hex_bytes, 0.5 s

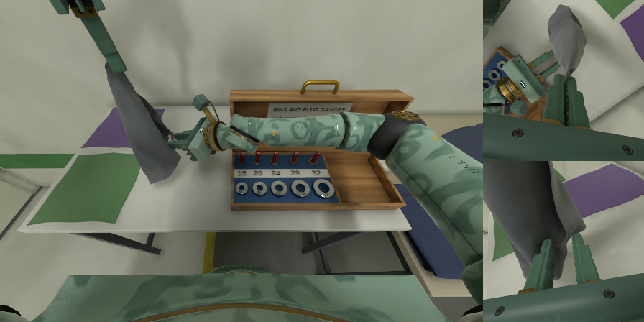R -180 327 303, -89 37 25, 28 1 96, 21. L -210 123 291, -1 100 0, -53 -1 85, 2. Base. Head 0 54. Camera 479, 0 81 58, 100 0 0

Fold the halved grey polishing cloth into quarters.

7FC826842800800800CDF8018058008068036F5FFF800800800800800
